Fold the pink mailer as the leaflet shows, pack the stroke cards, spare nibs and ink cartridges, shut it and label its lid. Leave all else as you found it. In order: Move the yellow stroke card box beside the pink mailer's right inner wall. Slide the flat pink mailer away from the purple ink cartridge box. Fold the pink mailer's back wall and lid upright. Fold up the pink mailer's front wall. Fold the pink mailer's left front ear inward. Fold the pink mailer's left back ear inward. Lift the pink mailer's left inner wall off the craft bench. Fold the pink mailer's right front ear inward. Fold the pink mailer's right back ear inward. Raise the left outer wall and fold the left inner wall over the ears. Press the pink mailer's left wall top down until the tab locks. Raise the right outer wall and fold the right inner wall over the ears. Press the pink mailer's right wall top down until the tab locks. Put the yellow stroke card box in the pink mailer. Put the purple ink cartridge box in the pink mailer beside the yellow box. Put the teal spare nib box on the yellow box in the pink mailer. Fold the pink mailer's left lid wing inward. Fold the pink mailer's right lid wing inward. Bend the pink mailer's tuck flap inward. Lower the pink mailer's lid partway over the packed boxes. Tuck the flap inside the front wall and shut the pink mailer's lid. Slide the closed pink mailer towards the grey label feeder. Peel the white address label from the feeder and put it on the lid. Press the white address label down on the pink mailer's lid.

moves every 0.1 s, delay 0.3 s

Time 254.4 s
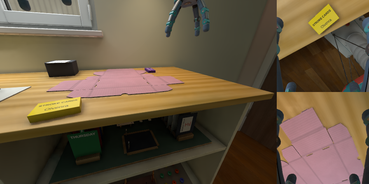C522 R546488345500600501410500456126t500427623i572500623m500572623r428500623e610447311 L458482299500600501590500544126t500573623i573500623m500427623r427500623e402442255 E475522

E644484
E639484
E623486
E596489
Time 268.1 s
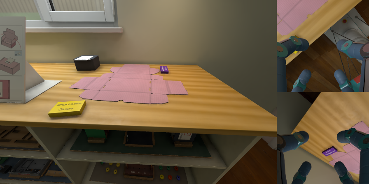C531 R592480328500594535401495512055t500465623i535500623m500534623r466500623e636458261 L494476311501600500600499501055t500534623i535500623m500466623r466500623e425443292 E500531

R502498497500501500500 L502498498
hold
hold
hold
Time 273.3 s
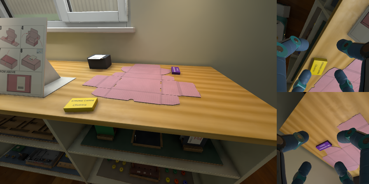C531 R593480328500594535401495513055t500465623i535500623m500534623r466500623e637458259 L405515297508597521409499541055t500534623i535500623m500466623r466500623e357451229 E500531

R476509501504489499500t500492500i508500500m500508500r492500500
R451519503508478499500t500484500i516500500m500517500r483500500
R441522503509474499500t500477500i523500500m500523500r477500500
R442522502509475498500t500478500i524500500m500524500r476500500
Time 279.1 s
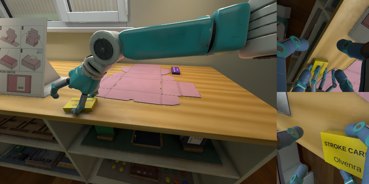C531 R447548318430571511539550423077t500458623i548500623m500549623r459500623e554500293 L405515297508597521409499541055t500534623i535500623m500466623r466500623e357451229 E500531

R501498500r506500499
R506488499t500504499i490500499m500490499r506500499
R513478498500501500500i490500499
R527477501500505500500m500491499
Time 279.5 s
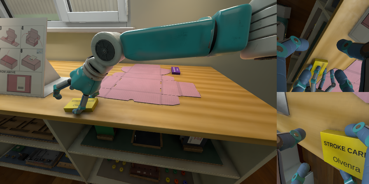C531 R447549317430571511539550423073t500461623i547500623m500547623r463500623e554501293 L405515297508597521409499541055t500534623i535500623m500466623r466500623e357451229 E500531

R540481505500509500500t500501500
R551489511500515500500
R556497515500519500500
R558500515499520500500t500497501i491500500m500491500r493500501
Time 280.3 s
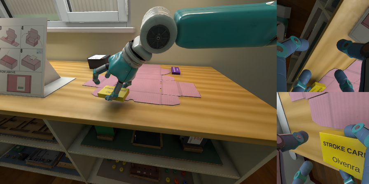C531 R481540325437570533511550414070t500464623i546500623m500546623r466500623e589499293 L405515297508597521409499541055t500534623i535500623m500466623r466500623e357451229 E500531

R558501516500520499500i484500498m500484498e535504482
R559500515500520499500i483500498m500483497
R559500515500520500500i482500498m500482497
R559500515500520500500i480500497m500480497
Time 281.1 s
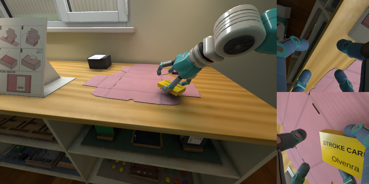C531 R531541340466570562461550423070t500461623i546500624m500545624r462500623e616500279 L405515297508597521409499541055t500534623i535500623m500466623r466500623e357451229 E500531

R559500514500521500500i474500495m500475495
R558500514500520499500i473500494m500474494
R553500512500518499500i472500494m500473494
R532499507500511500500i471500493m500472493
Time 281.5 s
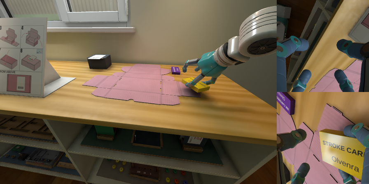C531 R561541348490571570436550441070t500461623i545500624m500545624r462500623e628497269 L405515297508597521409499541055t500534623i535500623m500466623r466500623e357451229 E500531

Ri470500493m500471493
Ri469500492m500470492
Ri468500491m500469492
Ri467500491
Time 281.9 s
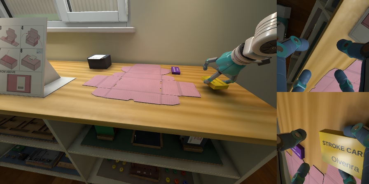C531 R579542353505571571426550455070t500461623i545500624m500545624r462500623e631496267 L405515297508597521409499541055t500534623i535500623m500466623r466500623e357451229 E500531

Ri466500490m500467491
Ri465500490m500466490
Ri464500489
R499499499m500465489
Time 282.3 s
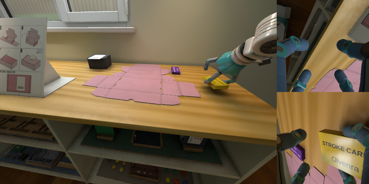C531 R579542353505571571426550455070t500461623i545500623m500545623r462500623e631496267 L405515297508597521409499541055t500534623i535500623m500466623r466500623e357451229 E500531

Ri463500488m500464489
Ri462500488m500463488
Ri461500487m500462487
R500503503i460500486m500461487
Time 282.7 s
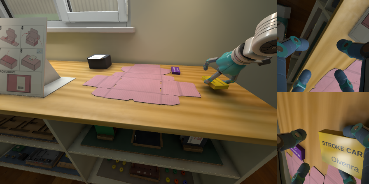C531 R579542353505571571426550455070t500461623i544500623m500544623r462500623e630496267 L405515297508597521409499541055t500534623i535500623m500466623r466500623e357451229 E500531

R501511510m500460486
R501515512i459500485
R501514508m500459485
R500509503t500490500i467500490m500467490r489500500
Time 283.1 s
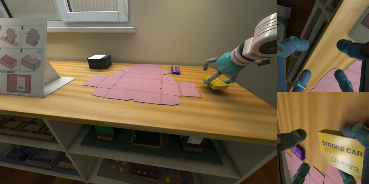C531 R579543354505571571426550455069t500461623i544500623m500544623r462500623e629497268 L405515297508597521409499541055t500534623i535500623m500466623r466500623e357451229 E500531

Rt500481500i475500495m500475495r481500500
R500499499t500484500i477500496m500478496
Ri479500497m500480497
Ri482500498m500482498
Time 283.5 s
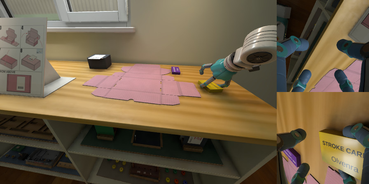C531 R579549357505571571426550455075t500456623i544500623m500544623r457500623e627500269 L405515297508597521409499541055t500534623i535500623m500466623r466500623e357451229 E500531

Ri484500499m500484499
Ri486500499m500486499
Ri488500499m500489499
Ri490500500m500491500
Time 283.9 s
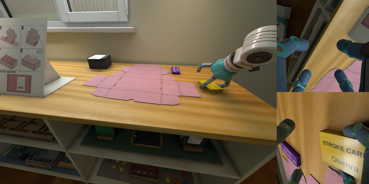C531 R579549357505571571426550455088t500443623i545500624m500545624r444500623e628500268 L405515297508597521409499541055t500534623i535500623m500466623r466500623e357451229 E500531

Ri492500500m500493500
Ri494500500m500495500
Ri496500500m500497500
Ri498500500m500499500 L501499500
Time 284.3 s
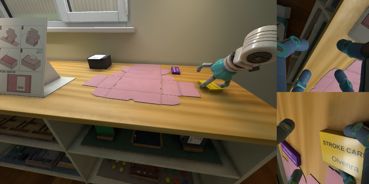C531 R579548357505571571426550455089t500443623i546500624m500545624r443500623e628500269 L405515297508597521409499541055t500534623i535500623m500466623r466500623e357451229 E500531

R500493496i501500500m500501500 L513502509502502500500
R500484491i502500500m500503500 L530506521505506501500
R499476486i504500500m500504499 L539508529506507501500
R498474481t500504500i498500499m500499499r502500500 L541509530507507501500
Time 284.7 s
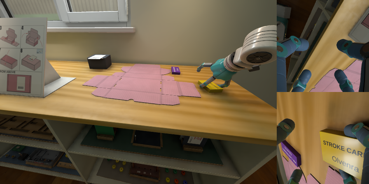C531 R579548357505571570426550455090t500443623i547500624m500547624r443500623e628499268 L406515298508597521409499542055t500534623i535500623m500466623r466500623e357452232 E500531

R484479484499499501500t500514500i501500499m500501499r511500500 L541509529507508501500
R465488491497498502500t500515500i502500499r513500500 L541508530507508501500
R453494496496498503500m500502500r512500500 L541509530507507501500
R451495498496498503500t500505500r512500500 L541510530507507500500e526513540
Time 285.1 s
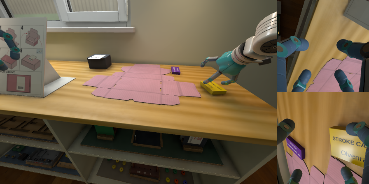C531 R578539350505571570426550455090t500446623i548500624m500549623r445500623e631495267 L423519310509595529414493551055t500534623i535500623m500466623r466500623e362459254 E500531

R452495497496498502500t500504500m500501500r510500500 L541509529507508500500
R452495497495498502500t500505500i501500500r505500500 L541508529508508501500
R451495497495498503500t500505500r504500500 L541509529508508501500
R452495497496498503500t500506499i489500500m500490500r509500499 L541509529507508501500
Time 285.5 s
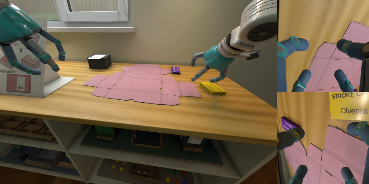C531 R561537348500574567425545451078t500459623i550500623m500550623r458500623e623497274 L439523323512592536420487559055t500534623i535500623m500466623r466500623e371464268 E500531

R453495496496497503500t500501500i499500500m500499500r501500500 L541509529507507501500
R452494496496497503500t500501500i493500500m500493500r499500500 L541509529507507501500
R452494497496498503500t500501500i490500500m500490500r499500500 L541509529507508501500
R453495497496498503500t500516495i476500495m500476495r521500493 L540509528507508501500
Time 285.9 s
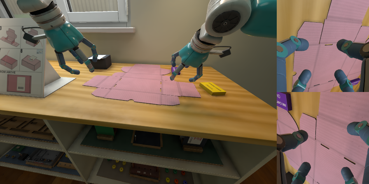C531 R536535347495579561426537445068t500466623i546500623m500547623r467500623e604500287 L460529338516588545429478567055t500534623i535500623m500466623r466500623e389472285 E500531

R467496497t500499500i497500500m500497500r499500500 L528505519506505500500
R487497498499499501500t500495501i499500501m500499501 L511501507
R498497499
Rr495500501 L500498498500500500500
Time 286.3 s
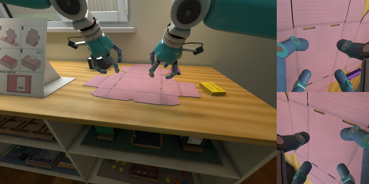C531 R516534345489583555426531440045t500474621i532500621m500532622r475500620e589500292 L478533351520584551437470572055t500534623i535500623m500466623r466500623e403478292 E500531

hold
hold
hold
R501499499
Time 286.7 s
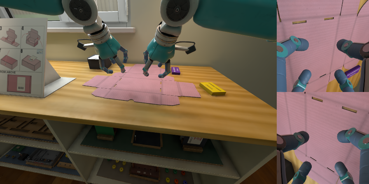C531 R514534345489583555426530439056t500465623i535500623m500535623r466500623e589500292 L479533352520583553438469572055t500534623i535500623m500466623r466500623e404478293 E500531

hold
hold
R501511499 L500513500
R501525499 L501527500
R501530499500500499500 L502533501
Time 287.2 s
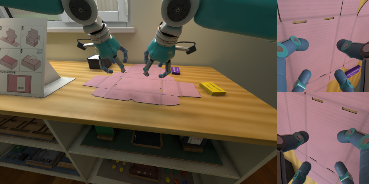C531 R515534345489583555426530439056t500465623i535500623m500535623r465500623e589500292 L479533352520583553438469572055t500534623i535500623m500466623r466500623e404478293 E500531

R502528499 L501530501500500500500
R501522499 L501523499
R501515499 L500515499
R500512498 L500512499
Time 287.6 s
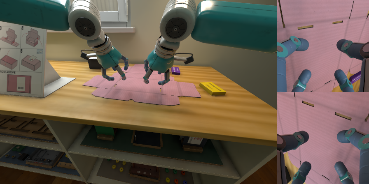C531 R515544345489583555427531439056t500465623i535500623m500535623r465500623e589506290 L479545353520583552438470572055t500534623i535500623m500466623r466500623e406486292 E500531

R500511498 L500511498
R499509494500499500500 L500509492499499500500e500503500
R499507489500497500500i506500502 L501507485499498500500i505500502
R500506481499496501500i509500503 L500506476499496500500i509500503
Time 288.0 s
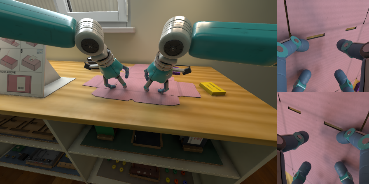C531 R516551345490583555427531440056t500465623i531500622m500535623r465500623e589509289 L479552353520583553438469572055t500534623i531500622m500466623r466500623e407489293 E500531

R500505473499496500500i512500503 L499505467499495500500i512500503
R501504466499494500500i515500504m500505501 L499504458499494500500i515500504m500495501
R501504462499493500500i517500504m500506501 L499504452499493500500i517500504
R501504460499493500500i519500504m500507501 L499504449499492500500i519500504m500494501
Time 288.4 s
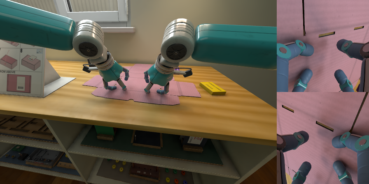C531 R515551340487582555429531437052t500465623i525500621m500531623r465500623e592510287 L479552346517583553435469569052t500534623i525500621m500469622r466500623e405489292 E500531

R500504460499493500500i521500504 L498505450499492500500i520500503m500494501
R501504464499493500500i522500503m500506501 L499503457500493500500m500496501
R502504470499494500500i524500503m500501500 L500503463499495500500i519500502m500501500
R501504478499496500500i522500502m500498500 L499503472499496500500i520500503m500501500
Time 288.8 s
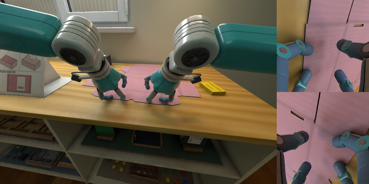C531 R515551325481582554436531430055t500465623i526500621m500534623r465500623e598512284 L479552327512583555428469562055t500534623i528500622m500465623r466500623e402493290 E500531

R500502484i523500502 L499502480499497500500i521500503
R500492490499499499500i523500502 L499491488499498500500i521500503
R501481498498501501500i523500502 L500480498i522500502
R505479514493508509500 L501479519501500501500
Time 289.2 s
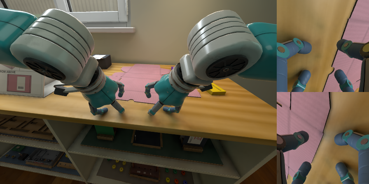C531 R515551314477582552442531425058t500465623i531500622m500536623r465500623e600513282 L479552314508582556424469557056t500534623i530500622m500465623r466500623e404497289 E500531

R509482528489516518500i494500499 L502483537503500502500i494500499
R512486534486520521500i484500499 L503485545503500503500i486500499
R512487535486520521500i484500499 L503486546503500503500i486500499
R513486536486520522500 L503486545503500503500
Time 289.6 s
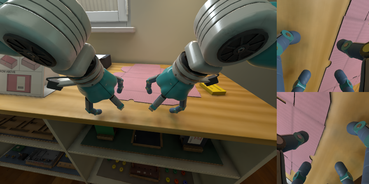C531 R517545316474584548434520428056t500465623i553500624m500535623r465500623e603511282 L479546317506582556424468556056t500534623i550500624m500465623r466500623e405491291 E500531

R514487536486520522500 L503486545503501503500
R515488537486520521500 L503486545503501503500
R516488537486520521500 L503486545503500503500e517488506
R517488536487520521500 L503486545504500503500e520489506
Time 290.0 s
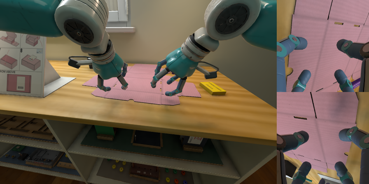C531 R522539332459583539414480452056t500465623i536500623m500535623r465500623e607512279 L480540338503580560425462554056t500534623i536500623m500465623r466500623e409486294 E500531

R518489536487520521500 L503487541504500503500
R519491536486519521500 L501492524
R520491536486519521500 L500496508
R520491536487520521500 L500498500
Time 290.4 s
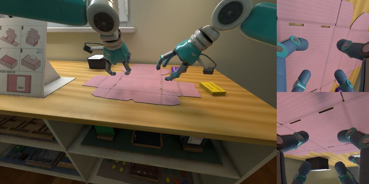C531 R528534349445575536417445487056t500465623i535500623m500535623r465500623e606513279 L481535359499577563428456553056t500534623i535500623m500465623r466500623e417481296 E500531

R519492533487519519500
R512495520492512512500
hold
hold
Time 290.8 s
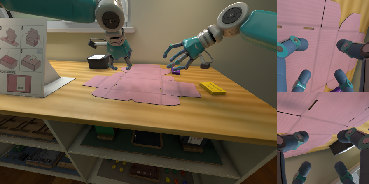C531 R537531366433563539441423523056t500465623i535500623m500535623r465500623e602513281 L482533363498577564428455552056t500534623i535500623m500465623r466500623e418481296 E500531

hold
R507498503506498489500t500496500i504500500m500504500r496500500 L487495517506496489500t500505500i504500500m500496500r495500500
R515497507512497479500t500487500i512500500m500512500r487500500 L474491535513492479500t500513500i512500500m500488500r487500500
R516495508514496475500t500480500i520500500m500520500r479500500 L467491541515490475500t500520500i520500500m500480500r479500500
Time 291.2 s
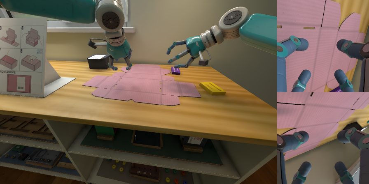C531 R539530369431560541448420531056t500465623i535500623m500535623r465500623e602513281 L482533363498577564428455552056t500534623i535500623m500465623r466500623e418481296 E500531

R515496507514496475500t500478500i522500500m500523500r477500500 L468491540515490475500t500524500i525500500m500475500r475500500
R515498506514497475500m500516499 L467493539515490475500t500526500i527500500m500473500r473500500
R513499505514497475500 L467497536515491475500i519500499m500481499
R511500505514497475500 L472511527513492480500
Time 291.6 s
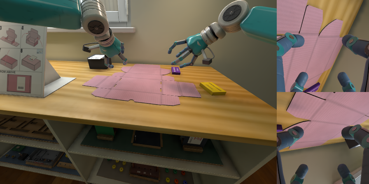C531 R545529373449570550425435515087t500449623i550500624m500549624r450500624e605507283 L471530378511562577411471536087t500551623i549500624m500450624r450500624e407489292 E500531

R511501504514496475500 L481522517509494486500
R510503503514496475500 L491516508505497493500
R508507502513497477500 L497504502
R507517500510498482500
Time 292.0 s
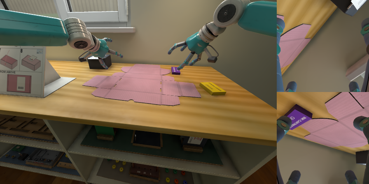C531 R551530376474573564406467500109t500439623i561500624m500561623r439500623e607504283 L458533392517541590402497520126t500573623i572500623m500428623r427500623e404502287 E500531

R505525499506499489500 L501500498
R502522499503499495500 L501504499
R501514499 L500507499
R500509499 L500508499
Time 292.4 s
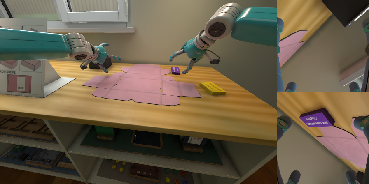C531 R555536377493565575400498493109t500438623i561500624m500561623r439500623e607507282 L456535394517537591402500519126t500573623i572500623m500428623r427500623e405504287 E500531

R500508499 L500508499
R500505499
L500501499
Ri502500499 Li503500499
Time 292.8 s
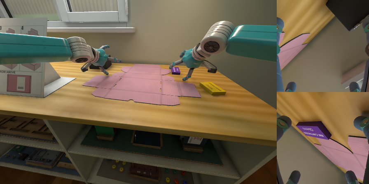C531 R555543377494564576400500492109t500438623i561500624m500561623r439500623e606510281 L456539393517538591402500519126t500573623i572500623m500428623r427500623e406506286 E500531

Ri503500499 Li504500499
R500500499 L500500499i505500498
R500500496i504500499 L499501496
R500500492i505500499 L497501492i506500497
R500500490i506500499 L496500489i508500497
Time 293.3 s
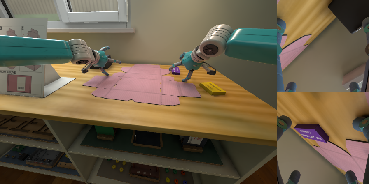C531 R555544377494564576400500492110t500438623i559500623m500561623r439500623e606510281 L456540393517538591402500519126t500573623i570500625m500428623r427500623e406507286 E500531

R499499491i508500499 L497499487i509500496
R499500491 L497500484i510500496
R499500489i509500499 L496500480
R498500486 L495500474i511500496
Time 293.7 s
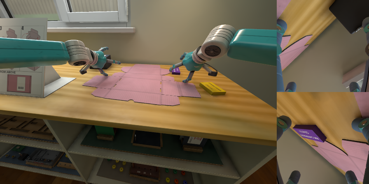C531 R555544374494564576400500492110t500438623i558500623m500561623r439500623e608511279 L455540390517537591402500519126t500573623i569500625m500428623r427500623e403508284 E500531

R497500484i510500498 L494501469i511500495
R496500481i511500497 L494501464
R496500479 L493501460i512500494e474504480
R495500479i512500497 L493501458
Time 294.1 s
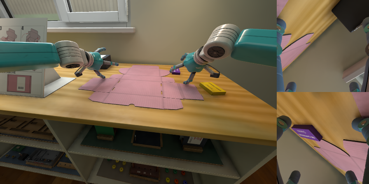C531 R554544368494564576400500492110t500438623i558500624m500561623r439500623e610512277 L453540379517537591402500519126t500573623i570500625m500427623r427500623e395511278 E500531

R495501479 L494501458i512500494
R495501480i512500497 L494501461i512500494
R496501482 L495502466i513500494
R497501485 L496502472
